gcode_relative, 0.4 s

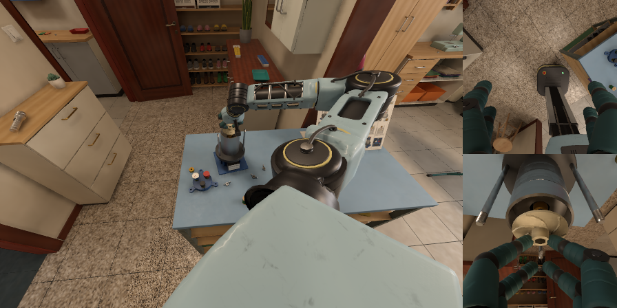R 404 -520 261, 42 -37 -83, 67 74 0, 16, tips 18 -15 131, 19 17 131, -19 11 129, -19 -10 129. L 441 181 560, 0 0 -100, 0 -100 0, 112, tips 19 66 131, 19 -66 131, -19 -66 131, -19 66 131. Base. Head -57 50. Camera 95 -66 697, 35 -54 -77, -83 -55 0

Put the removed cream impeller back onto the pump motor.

T1 G91 G1 X0.1 Y0.1 Z-23.3 A0.0 B0.0 C0.0 S0.5
